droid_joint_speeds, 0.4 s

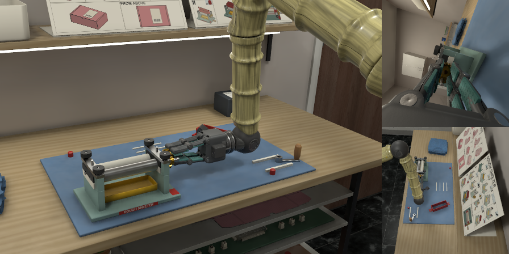R joints 146 57 -64 109 93 -100 98, 389 -749 91, 97 23 0, 0 0 -100, 18. Torso joints 605. Base. Camera 653 220 562, -28 -89 -37, -96 29 3

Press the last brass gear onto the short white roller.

[0.00, -0.01, -0.02, 0.02, -0.01, -0.02, -0.01, 0.91, 0.000, 0.000, 0.000, 0.000]
